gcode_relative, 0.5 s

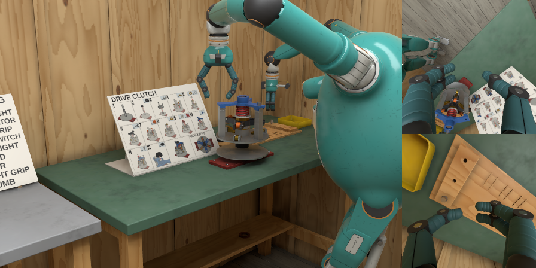R 457 -528 101, -1 1 -100, -19 98 1, 21, tips 0 -19 130, 12 18 130, -12 19 131. L 408 239 317, 1 0 -100, 95 33 1, 50, tips 0 34 145, 12 -33 147, -12 -33 146. Base. Camera -167 1655 604, 39 -88 -26, -91 -41 -1

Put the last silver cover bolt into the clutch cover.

T1 G91 G1 X13.1 Y-63.8 Z-31.3 A-0.2 B-0.2 C21.5 S20.6
T2 G91 G1 X0.0 Y0.0 Z0.0 A0.0 B0.0 C0.0 S50.0
